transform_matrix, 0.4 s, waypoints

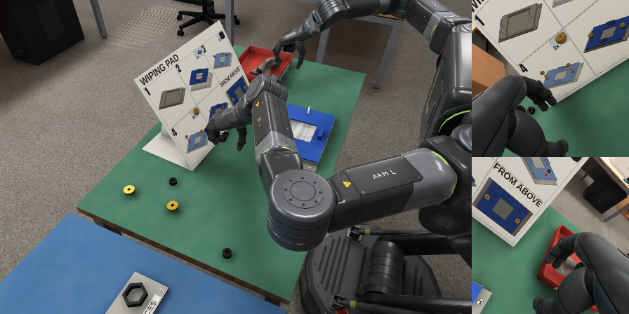R 513 -267 142, 0 0 -100, 100 -1 0, 50, tips 15 14 124, 24 79 125, 7 79 125, -10 41 66, -22 39 59. L 540 163 117, 0 0 -100, -100 4 0, 51, tips 15 -14 124, 24 -80 125, 6 -80 125, -9 -40 66, -21 -39 60. Base. Camera 250 753 720, 29 -64 -71, -91 -42 0
right matrix: 0.008 1.000 0.003 0.513 1.000 -0.008 0.000 -0.267 0.000 0.003 -1.000 0.142; gripper: 0.050; thumb: 0.015 0.014 0.124; index: 0.024 0.079 0.125; middle: 0.007 0.079 0.125; ring: -0.010 0.041 0.066; little: -0.022 0.039 0.059
left matrix: -0.038 -0.999 -0.001 0.540 -0.999 0.038 0.001 0.163 -0.001 0.001 -1.000 0.117; gripper: 0.051; thumb: 0.015 -0.014 0.124; index: 0.024 -0.080 0.125; middle: 0.006 -0.080 0.125; ring: -0.009 -0.040 0.066; little: -0.021 -0.039 0.060
base: 0.000 0.000 0.000

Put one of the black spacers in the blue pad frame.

right matrix: 0.008 1.000 0.004 0.514 1.000 -0.008 0.000 -0.267 0.000 0.004 -1.000 0.142; index: 0.023 0.079 0.125; little: -0.021 0.039 0.059
left matrix: -0.246 -0.969 0.006 0.659 -0.969 0.246 -0.002 0.263 0.001 -0.006 -1.000 0.055; gripper: 0.052; thumb: 0.015 -0.013 0.124; ring: -0.009 -0.040 0.067
